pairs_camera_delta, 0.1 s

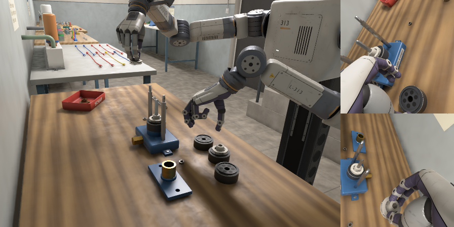R -113 -188 821, -3 93 38, -26 36 -90, 15, tips 15 32 125, 24 61 125, 6 61 125, -10 42 56, -22 42 51. L 100 32 733, -3 92 38, 94 16 -31, 64, tips 15 -7 124, 24 -86 126, 6 -86 125, -10 -40 66, -21 -39 60. Base. Camera 1136, 3 -92 -38

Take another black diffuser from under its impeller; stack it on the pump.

R: position x=+0 y=+0 z=+0 grip=-14 thumb thumb_x=+2 thumb_y=+19 thumb_z=-6 index index_x=-1 index_y=-7 index_z=-3 middle middle_x=+0 middle_y=-8 middle_z=-3 ring ring_x=+0 ring_y=+0 ring_z=+0 little little_x=+0 little_y=+0 little_z=+0 | L: position x=+0 y=+27 z=+9 thumb thumb_x=+0 thumb_y=+0 thumb_z=+0 index index_x=+0 index_y=+0 index_z=+0 middle middle_x=+0 middle_y=-1 middle_z=+0 ring ring_x=+0 ring_y=+0 ring_z=-1 little little_x=+0 little_y=+0 little_z=+0 | base forward=+0 left=+0 turn_left=+0.0
